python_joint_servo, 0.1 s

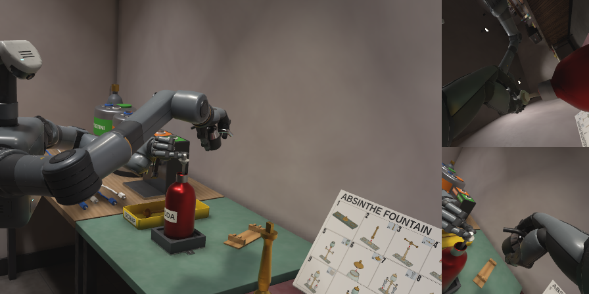R joints 82 73 -51 109 108 -41 0, 601 -42 364, 25 43 -87, 46 74 49, 42, tips 17 17 124, 26 75 125, 6 76 125, -15 69 121. L joints 26 73 -37 125 20 28 -21, 532 61 291, 78 -62 8, 60 72 -35, 1, tips 17 -34 124, 24 -57 125, 6 -45 64, -14 -43 57. Torso joints 491. Base. Camera 377 -1412 681, 18 96 -24, 98 -16 7
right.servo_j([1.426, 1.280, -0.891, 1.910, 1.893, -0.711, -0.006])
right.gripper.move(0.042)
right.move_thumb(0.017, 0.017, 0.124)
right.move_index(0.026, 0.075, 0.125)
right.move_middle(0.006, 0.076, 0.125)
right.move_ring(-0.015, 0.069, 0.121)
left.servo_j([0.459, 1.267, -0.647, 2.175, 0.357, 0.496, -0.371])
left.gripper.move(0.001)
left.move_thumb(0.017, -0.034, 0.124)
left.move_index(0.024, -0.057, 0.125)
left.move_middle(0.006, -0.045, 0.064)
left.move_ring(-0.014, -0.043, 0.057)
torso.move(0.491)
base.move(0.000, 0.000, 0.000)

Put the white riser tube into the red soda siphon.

right.servo_j([1.426, 1.281, -0.890, 1.911, 1.892, -0.711, -0.006])
right.gripper.move(0.027)
right.move_thumb(0.019, 0.037, 0.120)
right.move_index(0.026, 0.063, 0.123)
right.move_middle(0.005, 0.068, 0.123)
left.servo_j([0.434, 1.251, -0.689, 2.158, 0.353, 0.526, -0.428])
left.gripper.move(0.000)
left.move_thumb(0.020, -0.047, 0.119)
left.move_index(0.024, -0.045, 0.120)
left.move_ring(-0.013, -0.043, 0.057)
